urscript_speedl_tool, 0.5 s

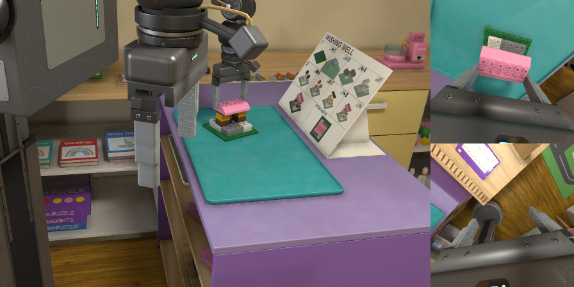R -36 248 477, 0 100 0, -26 0 -96, 110. L 75 559 1417, 0 100 1, -82 1 -58, 95. Base. Camera 1437, 2 45 89, 100 -5 0

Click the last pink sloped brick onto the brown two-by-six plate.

speedl(in_tool([0.000, 0.000, 0.000, 0.00, 0.00, 0.00]), a=5) # right
rq_move(0) # right
speedl(in_tool([0.001, 0.001, -0.019, 0.00, 0.01, 0.00]), a=5) # left
rq_move(1) # left
set_base([0.000, 0.000, 0.000])
